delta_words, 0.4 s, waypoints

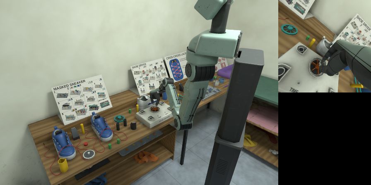R 123 826 1355, 1 100 0, -61 0 79, 12, tips 19 33 148, 22 74 150, 8 54 76, -13 52 68. Base. Camera 952, -1 47 88, 100 1 0

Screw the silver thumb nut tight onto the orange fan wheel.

R down 3 tipaway 0 close 12t502519495i502483494m500499500r500500500 B500500500
